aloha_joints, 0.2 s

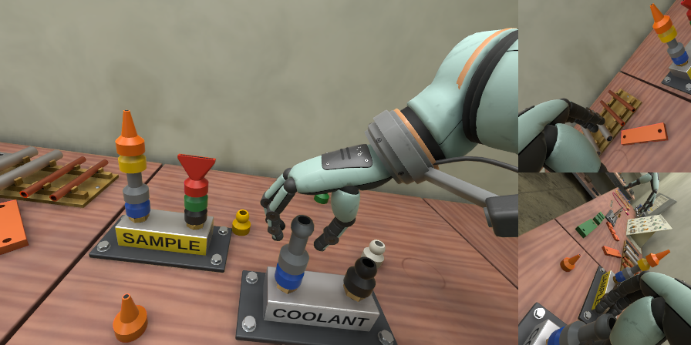R joints 143 94 -83 123 139 -71 20, 487 -150 131, 11 2 -99, 48 87 7, 33, tips 13 14 104, 18 60 105, 3 60 105. L joints 112 79 -33 88 135 -123 57, 598 282 204, 0 0 -100, -91 42 0, 81, tips 13 10 103, 18 -89 104, 3 -90 105. Torso joints 53. Base. Camera 316 -29 303, 83 -32 -46, -29 -95 14
[1.949, 1.372, -0.582, 1.531, 2.354, -2.152, 0.995, 1.00, 0.013, 0.010, 0.103, 0.018, -0.089, 0.104, 0.003, -0.090, 0.105, 2.500, 1.635, -1.444, 2.139, 2.424, -1.242, 0.356, 0.41, 0.013, 0.014, 0.104, 0.018, 0.060, 0.105, 0.003, 0.060, 0.105, 0.053, 0.000, 0.000, 0.000]

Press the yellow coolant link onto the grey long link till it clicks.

[1.942, 1.372, -0.580, 1.533, 2.350, -2.148, 0.993, 1.00, 0.013, 0.010, 0.103, 0.018, -0.089, 0.104, 0.003, -0.090, 0.105, 2.561, 1.609, -1.466, 2.057, 2.495, -1.306, 0.338, 0.57, 0.012, 0.010, 0.104, 0.018, 0.069, 0.104, 0.003, 0.068, 0.105, 0.054, 0.000, 0.000, 0.000]
